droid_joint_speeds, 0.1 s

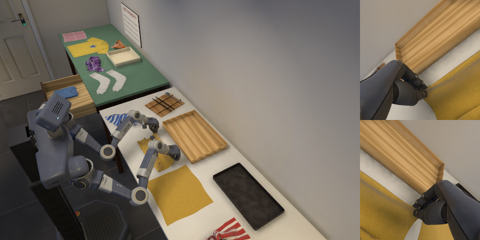R joints 32 64 -69 83 34 -72 39, 634 -146 863, 9 0 -100, 99 5 9, 0, tips 15 41 125, 23 52 126, 4 51 125, -12 47 122, -28 49 109. L joints -45 63 67 82 -38 -69 -31, 634 133 863, 9 0 -100, -99 5 -9, 0, tips 16 -39 125, 21 -52 126, 5 -47 125, -13 -47 122, -28 -49 109. Torso joints 486. Base. Camera 112 -1120 2159, 38 65 -66, 87 -50 0

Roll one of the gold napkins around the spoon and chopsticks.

[0.20, -0.08, -0.01, 0.47, -0.16, -0.13, 0.13, 1.00, 0.000, 0.000, 0.000, 0.000, 0.000, 0.000, 0.000, 0.000, 0.000, 0.000, 0.000, 0.000, 0.000, 0.000, 0.000, -0.25, -0.09, 0.00, 0.49, 0.13, -0.12, -0.10, 1.00, 0.000, 0.000, 0.000, 0.000, 0.000, 0.000, 0.000, 0.000, 0.000, 0.000, 0.000, 0.000, 0.000, 0.000, 0.000, 0.000, 0.000, 0.000, 0.00]
